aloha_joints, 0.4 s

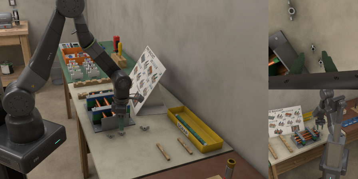R joints -44 39 103 0 37 20, 403 242 62, 0 0 -100, 41 -91 0, 42. Torso joints 517. Base. Camera 851 -603 724, -37 81 -45, 91 42 2
[-0.768, 0.684, 1.803, 0.001, 0.650, 0.345, 0.38, 0.517, 0.000, 0.000, 0.000]

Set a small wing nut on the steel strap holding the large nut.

[-0.769, 0.692, 1.802, 0.000, 0.646, 0.346, 0.38, 0.517, 0.000, 0.000, 0.000]
